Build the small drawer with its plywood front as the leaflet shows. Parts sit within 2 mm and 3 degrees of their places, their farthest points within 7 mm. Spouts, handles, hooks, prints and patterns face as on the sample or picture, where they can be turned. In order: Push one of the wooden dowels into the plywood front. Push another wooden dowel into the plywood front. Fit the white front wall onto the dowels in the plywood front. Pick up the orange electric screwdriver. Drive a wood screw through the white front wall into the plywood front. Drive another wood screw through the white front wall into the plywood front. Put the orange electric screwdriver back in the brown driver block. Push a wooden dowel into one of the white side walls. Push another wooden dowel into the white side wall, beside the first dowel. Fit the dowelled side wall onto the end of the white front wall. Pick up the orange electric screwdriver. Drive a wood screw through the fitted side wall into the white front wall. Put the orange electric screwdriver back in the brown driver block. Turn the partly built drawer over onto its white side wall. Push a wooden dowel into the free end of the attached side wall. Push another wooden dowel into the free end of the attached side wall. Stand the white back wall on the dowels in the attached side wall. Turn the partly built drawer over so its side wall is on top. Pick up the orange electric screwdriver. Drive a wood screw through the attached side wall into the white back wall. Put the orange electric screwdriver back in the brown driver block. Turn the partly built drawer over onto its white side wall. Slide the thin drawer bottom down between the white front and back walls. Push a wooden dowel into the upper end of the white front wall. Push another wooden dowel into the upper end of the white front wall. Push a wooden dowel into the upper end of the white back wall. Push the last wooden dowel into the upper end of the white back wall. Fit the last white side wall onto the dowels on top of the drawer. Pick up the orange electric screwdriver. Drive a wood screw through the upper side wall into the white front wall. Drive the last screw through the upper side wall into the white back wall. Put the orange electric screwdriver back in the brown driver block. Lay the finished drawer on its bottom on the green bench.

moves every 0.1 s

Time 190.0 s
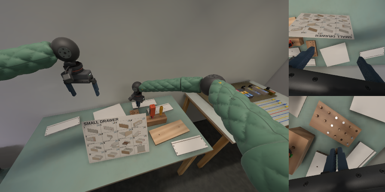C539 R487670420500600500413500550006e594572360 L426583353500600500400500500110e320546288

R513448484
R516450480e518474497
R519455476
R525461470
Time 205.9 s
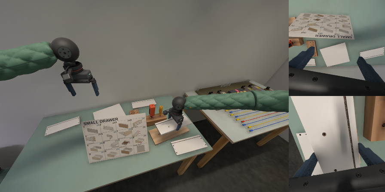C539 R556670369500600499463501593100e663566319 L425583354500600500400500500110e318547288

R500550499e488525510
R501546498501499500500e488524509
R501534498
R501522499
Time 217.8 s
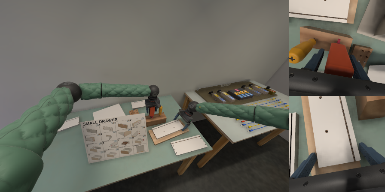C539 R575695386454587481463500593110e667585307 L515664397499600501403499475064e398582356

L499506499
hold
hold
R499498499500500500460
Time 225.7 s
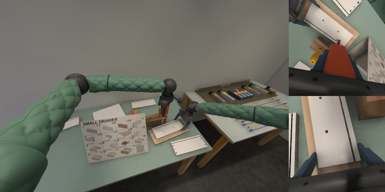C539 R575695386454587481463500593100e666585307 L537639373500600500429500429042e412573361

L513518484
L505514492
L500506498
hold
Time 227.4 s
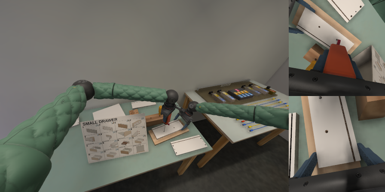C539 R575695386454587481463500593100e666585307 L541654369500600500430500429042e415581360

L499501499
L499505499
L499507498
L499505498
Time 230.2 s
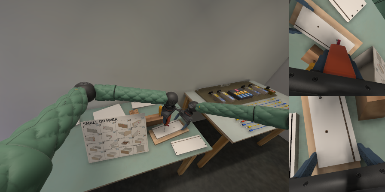C539 R575695387454587481463500593100e666586308 L541658370500600500430499428042e417584361

hold
L499513498
L499513498
L499513498
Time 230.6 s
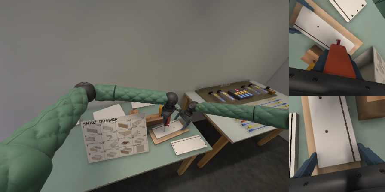C539 R575695387454587481463500593100e666585308 L541659370500600500430499428042e417585361

L499513498
L499513498
L499513498
L499513498
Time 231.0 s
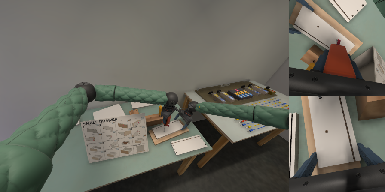C539 R575695387454587481463500593100e666585308 L541659370500600500431499428042e417585360

L499514498
hold
hold
hold
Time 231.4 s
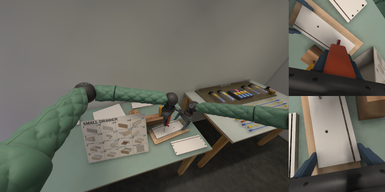C539 R575695387454587481463500593100e666585308 L541660370500600500431499428042e417585360

L499513498
L499513498
L499513498
L499514498
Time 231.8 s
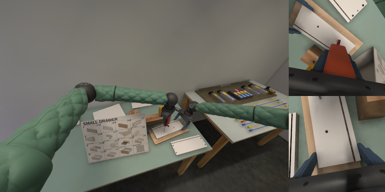C539 R575695387454587481463500593100e666585308 L541660370500600500431499428042e417585360

hold
hold
hold
hold
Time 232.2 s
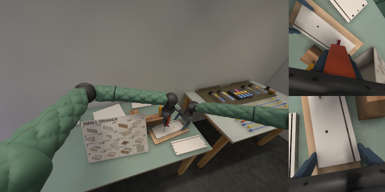C539 R575695387454587481463500593100e666585308 L541660370500600499431499427042e417586360

hold
L499513498
hold
L499514498
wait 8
L499507498
L498499498
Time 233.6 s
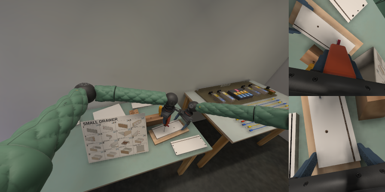C539 R575695387454587481463500593100e666585308 L541660370500600500431499428042e417586360

L499492498
L499486498
L499486497
hold
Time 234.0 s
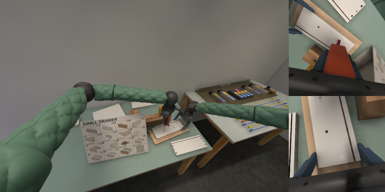C539 R575695386454587481463500593100e666585307 L541657369501600500430500429042e415584359

hold
hold
L499498500
L499494500
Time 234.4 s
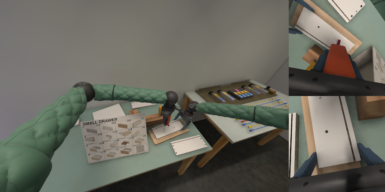C539 R575695386454587481463500593100e666585307 L541656369500600500430500429042e415584359

L498487500
L493483504
L484483512e491490500
L474484520e484488499
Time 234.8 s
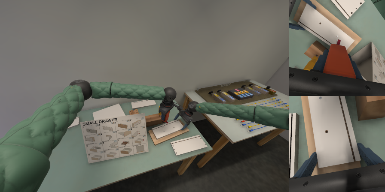C539 R575695386454587481463500593100e666585307 L536651373500600500430500429042e412581359

L466482527
L462480530
L461479532
L462481532
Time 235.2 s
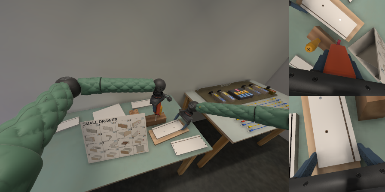C539 R575695386454586481463500593100e667585307 L521643386501600500430500429042e400575357

L461483533e481490495
L460487533e480491494
L460491533e483496494
L460496533e485500494
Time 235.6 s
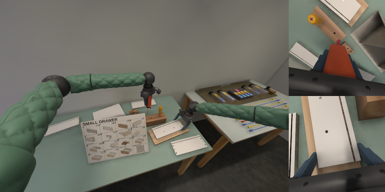C539 R575695386454587481463500593100e667585307 L507639398501600499430500429042e389571354

L459500535501500501500e486501494
L459505534e489503495
L460508533e492505496
L460509533e493506496
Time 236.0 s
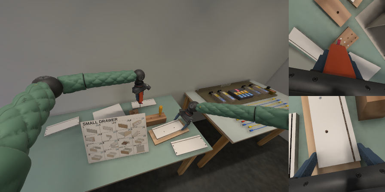C539 R576695386454587481463500593100e667585307 L490641413500600500430500429042e381570350

L460511533e496508497
L463511530e498507498
L469509525
L477508518
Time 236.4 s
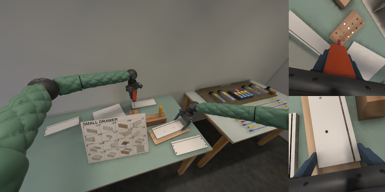C539 R576695386454587481463500593100e667585306 L476647427500600500430500429042e377572348

L487509509
L495507502
L498503500
hold
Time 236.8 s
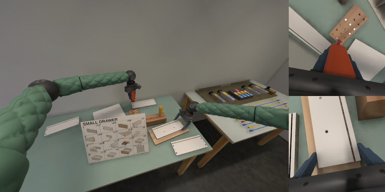C539 R576695386454587481463500593100e667585306 L472651429500600500430500429042e376574347

hold
hold
L499504498
L499511498
L500516498
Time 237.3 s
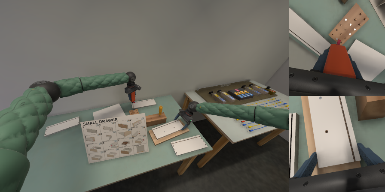C539 R576695386454587481463500593100e667585307 L472654429500600500430500429042e377576347

L500515498
L499510498
L499505499
L499503499e510505504
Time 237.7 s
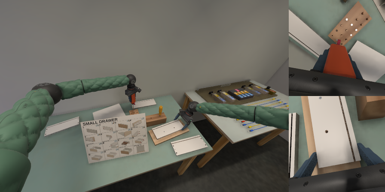C539 R576695386454587481463500593100e667585306 L472659429499600500430500429042e377579347

L499502498e509503504
L499502498e509504504
Le510507504
hold
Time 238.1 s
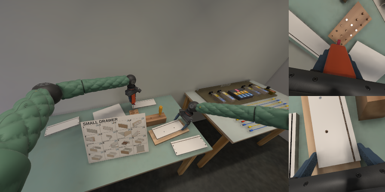C539 R576695387454587481463500593100e667585307 L472659429500600500430500429042e378578348

hold
hold
L498492498
L499483498
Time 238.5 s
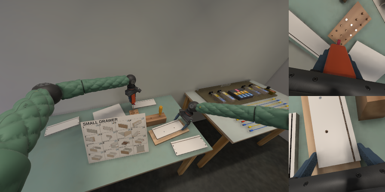C539 R576695386454587481463500593100e667585307 L472658429500600500430500429042e377578347

L499474499e505491504
L500470498e506488505
L503467497e505488504
L507465494e507489505
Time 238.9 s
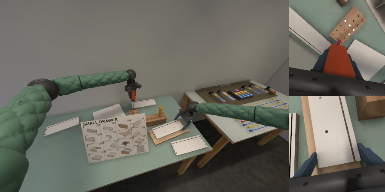C539 R576695386454587481463500593100e667585307 L473646428500600500430500429042e376573348

L511458492e510486507
L516450490e512482508
L518447489e513481508
L518448488e514481508
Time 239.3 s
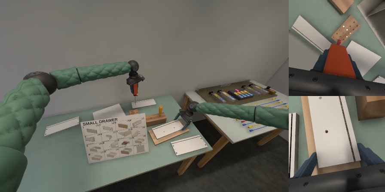C539 R576695386454587481463500593100e667585306 L480627425500600500430500429042e377564349

L519447487e516478509
Re494503507 L521450486e518480509
Re494503507 L527452484e521483510
L531458482e525484511
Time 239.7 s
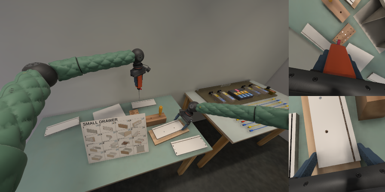C539 R576695386454587481463500593100e667585307 L491607419500600500430500429042e381554351

L538468477e529488512
L542475475e533491513
L545485473e534499513
L548490472e539499514
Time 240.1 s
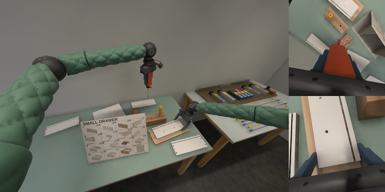C539 R576695386454587481463500593100e667585307 L509598409499600500430500429042e392549356

L546497472e539502513
L547498472e540504512
L547500472e541504511
L547503471e542505510
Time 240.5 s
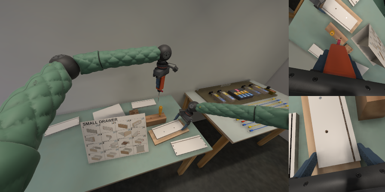C539 R575695386454587481463500593100e667585307 L530599397499600500430500429042e406549360

L545508472e542509509
L543516474e543512508
L539527477e538517506
L533534479
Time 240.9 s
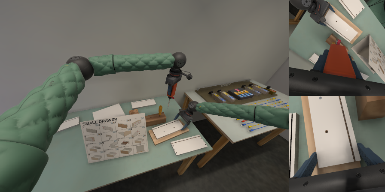C539 R575695386454586481463500593100e666584307 L546606389499600500430500429042e421551363

L527541482
L523544486
L520547487e528529501
L520547487
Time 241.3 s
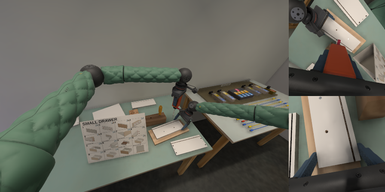C539 R575695386454587481463500593100e666584307 L557626382499600500430499429042e431562364

L518543488
L516541488
L509530492
L504519496e511514498
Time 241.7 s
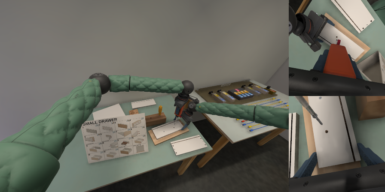C539 R575695386454587481463500593100e666585307 L563644378499600500430500429042e438573363

L500508498e508507499
Le506505499
hold
hold
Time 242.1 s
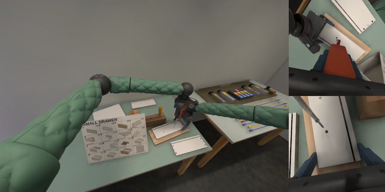C539 R575696386454587481463500593100e666585307 L563647378500600500430500429042e439574363

hold
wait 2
L499504499
L499510499
L499512499
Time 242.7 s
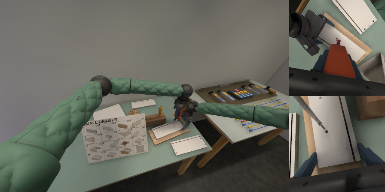C539 R575696386454587481463500593100e666585307 L563650378499600500430500429042e439576363

L499509499
L499507499
L499504499
L499502498
